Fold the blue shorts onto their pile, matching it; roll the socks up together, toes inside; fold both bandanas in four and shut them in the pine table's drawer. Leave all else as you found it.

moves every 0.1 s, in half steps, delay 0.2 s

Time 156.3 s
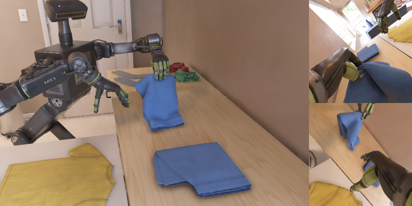C525 R451614485500600500585500552096t515488623i521606624m504606625r487607622l472604602e363591452 L496604547507593463481538591004t515471624i521451625m504452626r487452622l473451610e481591659

hold
hold
hold
hold
hold
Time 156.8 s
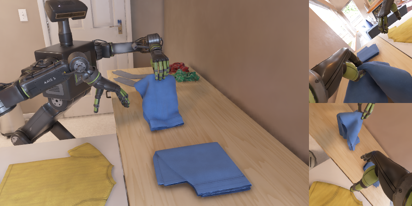C525 R451614485500600500585500552096t515488623i521606624m504606625r487607622l472604602e363591452 L496604547507593463481538591004t515471624i521451625m504452626r487452622l473451610e481591659

hold
hold
hold
hold
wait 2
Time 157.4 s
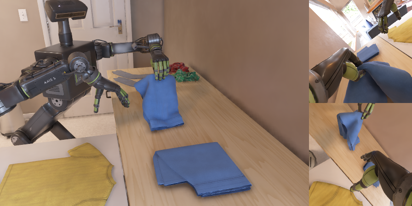C525 R451614485500600500585500552096t515488623i521606624m504606625r487607622l472604602e363591452 L496604547507593463481538591004t515471624i521451625m504452626r487452622l473451610e481591659

hold
L508486483
L517474467498500500500
L521468457
L523470460
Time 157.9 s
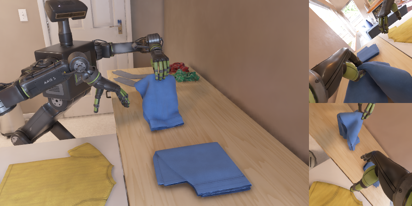C525 R451614485500600500585500552096t515488623i521606624m504606625r487607622l472604602e363591452 L497603546507593463481538591004t515471624i521451625m504452626r487452622l473451610e481591657

L520470461498500498500
L520470461
L520470461496500499500
L520470461e501478455
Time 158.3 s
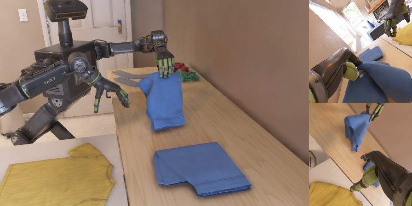C525 R451614485500600500585500552096t515488623i521606624m504606625r487607622l472604602e363591452 L502597536508592462481539590004t515471624i521451625m504452626r487452622l473451610e484588647

L521468459496498497500e500476453
L521468459
L518470461498500500500
L520470461498500500500
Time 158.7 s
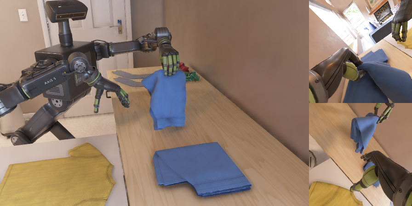C525 R451614485500600500585500552096t515488623i521606624m504606625r487607622l472604602e363591452 L507591527508591460481540590004t515471624i521451625m504452626r487452622l473451610e484584637

L520470461
L518470465496500497500
L510480480
L503490495
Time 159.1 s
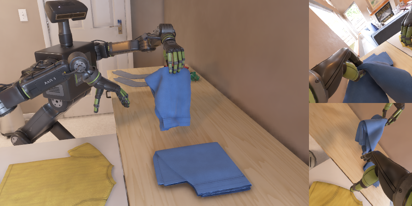C525 R451614485500600500585500552096t515488623i521606624m504606625r487607622l472604602e364591452 L512585518508591460481541589004t515471624i521451625m504452626r487452622l473451610e483581625

hold
hold
hold
hold
